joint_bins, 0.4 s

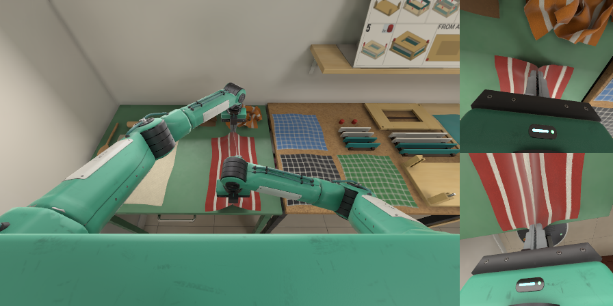R joints 37 20 -74 117 43 -104 84, 367 -11 854, 0 0 -100, -1 -100 0, 3. L joints 66 -2 -74 41 61 -82 42, 723 -17 854, 0 0 -100, 0 -100 0, 3. Torso joints 726. Base. Head 0 55. Camera 128 -1 1506, 57 0 -82, 0 -100 0

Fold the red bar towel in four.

157 130 117 141 157 126 151 9 136 135 131 146 132 113 136 9 128 128 128 128 128 128
